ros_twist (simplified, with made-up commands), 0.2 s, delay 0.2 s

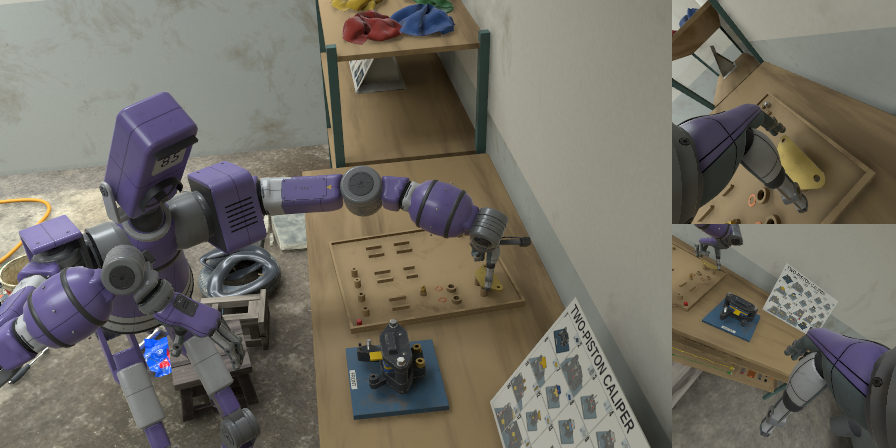R 481 -54 1089, 0 1 -100, 67 74 1, 96, tips 15 -12 123, 21 106 124, 4 106 125, -13 107 122. L 423 684 878, -2 -3 -100, 76 -65 0, 96, tips 15 12 123, 24 -102 126, 7 -106 126, -10 -40 66. Base. Camera 1479 -371 2014, -71 43 -55, 56 83 -7

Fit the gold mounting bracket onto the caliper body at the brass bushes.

right_twist: {linear: {x: 0.000, y: 0.000, z: 0.000}, angular: {x: 0.00, y: 0.00, z: 0.00}}
right_gripper: {position: 0.096}
right_thumb: {thumb_x: 0.000, thumb_y: 0.000, thumb_z: 0.000}
right_index: {index_x: 0.000, index_y: 0.000, index_z: 0.000}
right_middle: {middle_x: 0.000, middle_y: 0.000, middle_z: 0.000}
right_ring: {ring_x: 0.000, ring_y: 0.000, ring_z: 0.000}
left_twist: {linear: {x: 0.001, y: 0.000, z: -0.004}, angular: {x: 0.00, y: 0.00, z: 0.00}}
left_gripper: {position: 0.096}
left_thumb: {thumb_x: 0.000, thumb_y: -0.005, thumb_z: 0.003}
left_index: {index_x: -0.001, index_y: 0.006, index_z: -0.001}
left_middle: {middle_x: 0.000, middle_y: 0.005, middle_z: 0.000}
left_ring: {ring_x: 0.000, ring_y: 0.000, ring_z: 0.000}
cmd_vel: {linear: {x: 0.000, y: 0.000}, angular: {z: 0.00}}
